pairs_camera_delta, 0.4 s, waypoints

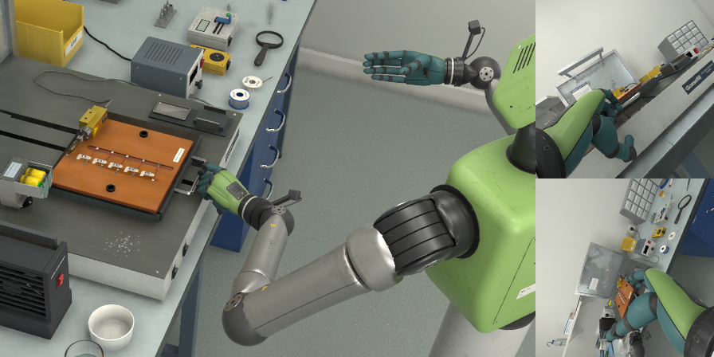R 259 -248 1898, -85 17 -50, -53 -33 78, 96, tips 15 -12 123, 21 106 124, 4 106 125, -13 107 122, -28 104 102. L -139 28 1976, -62 16 77, 45 87 18, 32, tips 15 -14 109, 16 -78 109, 6 -43 74, -10 -40 66, -22 -39 59. Camera 1343, 12 -74 -66

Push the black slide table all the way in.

R: position x=-1 y=+0 z=+0 | L: position x=+1 y=+2 z=+1 rotation rx=-0.1 ry=+0.0 rz=-0.1 grip=+3 thumb thumb_x=+1 thumb_y=+1 thumb_z=+0 index index_x=-1 index_y=-4 index_z=+2 middle middle_x=+0 middle_y=+0 middle_z=-1 ring ring_x=+0 ring_y=-1 ring_z=-1 little little_x=+1 little_y=+1 little_z=-1
